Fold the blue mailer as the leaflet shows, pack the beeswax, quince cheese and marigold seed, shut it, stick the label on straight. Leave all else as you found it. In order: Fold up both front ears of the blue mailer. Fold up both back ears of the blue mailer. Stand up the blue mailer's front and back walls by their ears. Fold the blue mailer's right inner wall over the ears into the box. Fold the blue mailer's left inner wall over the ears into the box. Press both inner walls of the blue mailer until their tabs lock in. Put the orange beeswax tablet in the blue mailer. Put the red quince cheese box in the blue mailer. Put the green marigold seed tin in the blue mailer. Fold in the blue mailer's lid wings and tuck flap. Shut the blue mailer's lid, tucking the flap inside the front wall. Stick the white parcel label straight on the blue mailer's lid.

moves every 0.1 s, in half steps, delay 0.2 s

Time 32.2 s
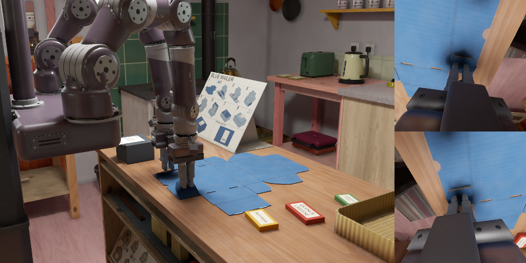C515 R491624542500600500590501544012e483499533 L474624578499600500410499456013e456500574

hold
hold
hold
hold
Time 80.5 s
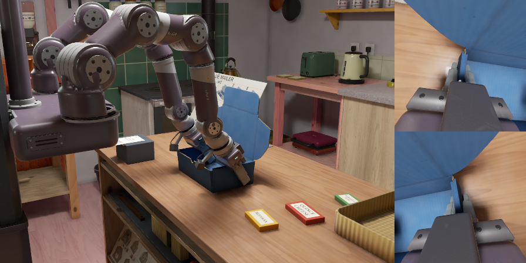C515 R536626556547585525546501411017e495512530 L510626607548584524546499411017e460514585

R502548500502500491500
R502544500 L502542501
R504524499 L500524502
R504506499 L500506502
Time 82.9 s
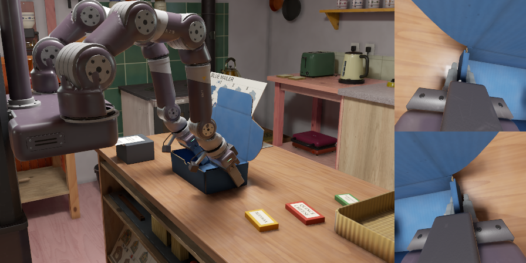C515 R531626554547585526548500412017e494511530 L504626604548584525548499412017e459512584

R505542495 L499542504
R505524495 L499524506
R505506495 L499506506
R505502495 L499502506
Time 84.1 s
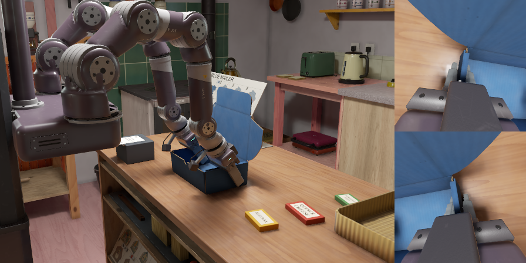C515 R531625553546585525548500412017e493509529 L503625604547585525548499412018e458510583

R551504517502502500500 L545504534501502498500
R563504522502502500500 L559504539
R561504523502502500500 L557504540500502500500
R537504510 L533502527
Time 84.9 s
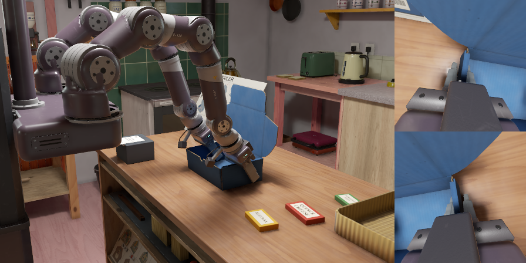C515 R544624560548584525547500412018e497511529 L517625611548584525547500411018e461513586

R504512493 L495512505
R504520493 L497518505
R502526491 L495526505
R502530491 L495530503
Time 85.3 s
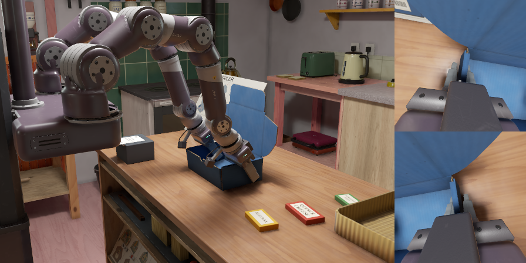C515 R544624560548584525547500412018e497512529 L517625611548584526546501411018e461514586

R500534492 L492534502
R498540492 L494540501
R498546492 L494544499
R499550494 L494548499
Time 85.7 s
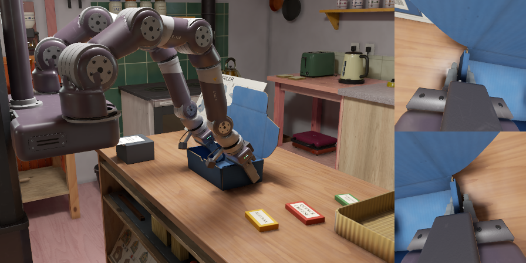C515 R544625560547584525547500412018e498513529 L517626611548584525546500411018e461516587

R499550494 L494548501
L494548501
hold
hold
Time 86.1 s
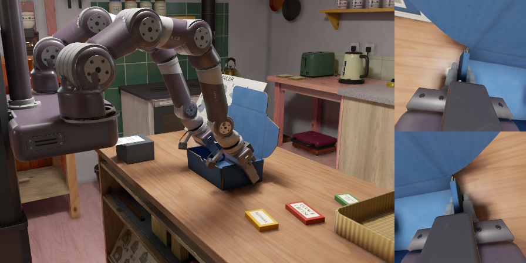C515 R544626560546585526547501412017e498514529 L517626611547585524546499411018e462517587

hold
hold
hold
hold
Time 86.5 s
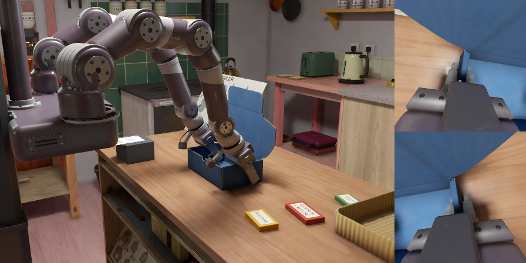C515 R544626560544586525547501412017e498514529 L517627611546586523546499411017e462517588

hold
hold
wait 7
R501528496504502489540 L498528500506498492540
R500514498504502489540 L498514500506498492540
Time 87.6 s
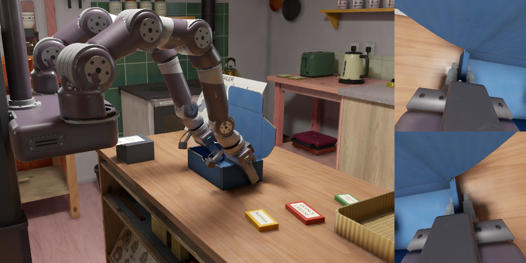C515 R544626560544586525547501412017e498514529 L517627611546586523546499411017e462517588

R498498500504502489540 L500498498506500490540
R494482499506500490524 L499480496506500490537
R479456491509498494500 L499454496
R462432480510496500500 L500430498
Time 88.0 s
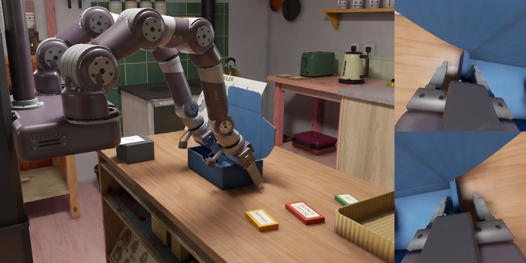C515 R544626560545586524547500412063e497512529 L517626611546586523546499411073e461515587

R453426474511494504500 L498422499
R455430474507490504500 L496428499502502500500
R457450467495482503500 L482450502510512498500
R464472459482476502500 L468470505519522495500
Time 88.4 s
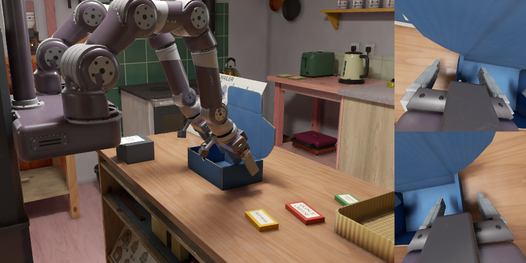C515 R537613557544584531549506413078e493499525 L517613611549584525546500411094e458503585

R474486453477474499500 L459482508526526496500
R488494447475472500500 L457484508528526497500
R500500440475472500500 L458484506528524497500
R510504438475472500500 L460482503528524497500
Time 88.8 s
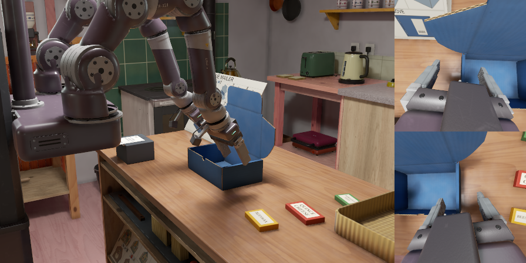C515 R529604549539587530562499422078e490488519 L511604612554579528534510406094e453495585

R512506438475472500500 L460482505528524497500
R512508438476472502500 L459484508529522499500
R512506438476472502500 L458484506531520499500
R511506436478472503500 L458482506531520501500
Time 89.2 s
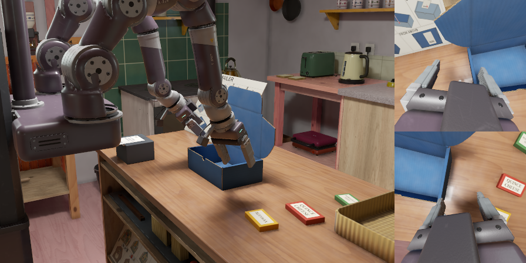C515 R531604536533592522578487438078e493486513 L502599613561572533516529406094e448492586

R511506436479470505500 L461482507531520501500
R513506435481470505500 L465482508531520501500
R513506435481470507500e510504463 L474480510533518500500e493498504
R515504433481468509500 L480476511533516502500
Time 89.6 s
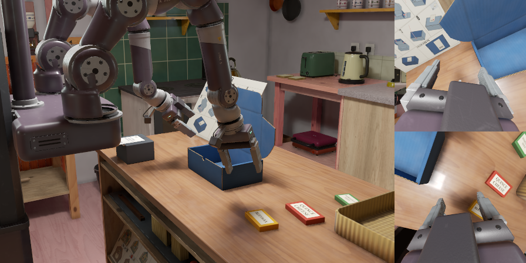C515 R533605523526596513590481460078e496485506 L494594614567564538502550414094e443490587

R517502434486468510500 L487472515533516502500
R515504435488468511500 L496470517533516502500
R513508435490468511500 L502468518533516502500
R510510438490468511500 L507464519533514502500
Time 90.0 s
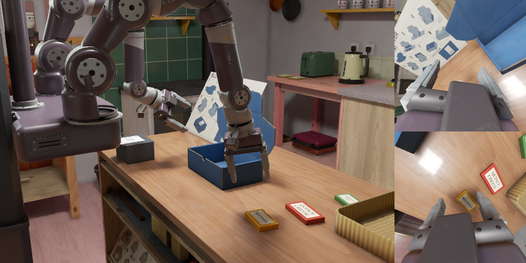C515 R536606509519598506597483485078e501485499 L490588617572555543490570429094e441489588

R507522451490466511500 L509464520533514502500
R504536466493466512500 L509464520536514504500
R503552485493466512500 L509464520536512504500
R501556496495468512500 L509464522534512504500
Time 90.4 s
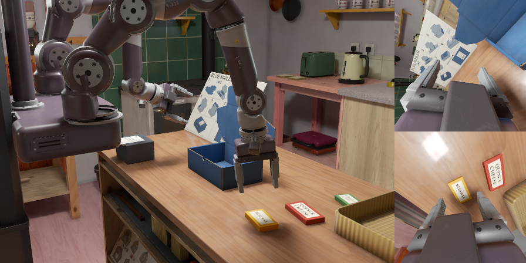C515 R538608497509600503599491510078e505488491 L491581621576545547481585450094e438487589

R498538500497480507500 L509464522534510504500
L509466519533508502500
R496502499 L502478510521506501500
hold
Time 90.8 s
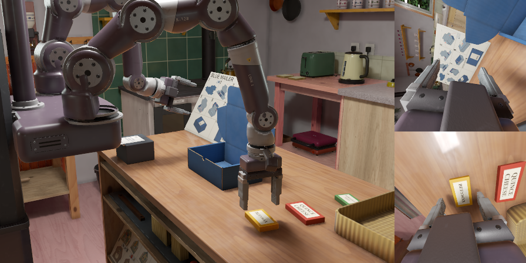C515 R539618495500600500595500532078e511497491 L494572626579535550474594476094e436485589

hold
L498504500
R500506500 Le510498506
R499524496
